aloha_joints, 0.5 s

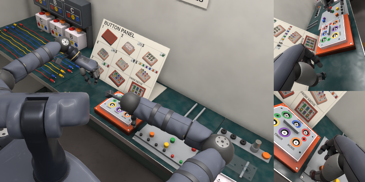R joints 90 18 -86 110 53 -94 89, 507 19 935, 1 0 -100, 100 1 1, 31, tips 15 14 125, 15 75 126, 6 44 74, -10 40 66, -22 39 60. L joints 79 57 -73 67 125 -76 -69, 595 330 932, 5 -17 -98, -28 94 -17, 5, tips 15 -33 125, 16 -60 125, 6 -44 74, -10 -40 66, -22 -39 59. Torso joints 612. Camera -136 -293 1724, 67 34 -66, 51 -86 6
[1.382, 0.999, -1.271, 1.171, 2.177, -1.321, -1.196, 0.05, 0.015, -0.033, 0.125, 0.016, -0.060, 0.125, 0.006, -0.044, 0.074, -0.010, -0.040, 0.066, -0.022, -0.039, 0.059, 1.562, 0.309, -1.509, 1.912, 0.925, -1.633, 1.557, 0.32, 0.015, 0.014, 0.125, 0.015, 0.075, 0.126, 0.006, 0.044, 0.074, -0.010, 0.040, 0.066, -0.022, 0.039, 0.060, 0.612]

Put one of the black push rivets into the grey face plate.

[1.383, 1.000, -1.271, 1.174, 2.176, -1.321, -1.194, 0.05, 0.014, -0.032, 0.124, 0.015, -0.061, 0.125, 0.006, -0.043, 0.074, -0.010, -0.040, 0.066, -0.021, -0.039, 0.060, 1.505, 0.443, -1.553, 2.044, 0.870, -1.530, 1.490, 0.12, 0.015, 0.028, 0.123, 0.016, 0.057, 0.123, 0.006, 0.044, 0.073, -0.010, 0.040, 0.066, -0.021, 0.039, 0.059, 0.611]
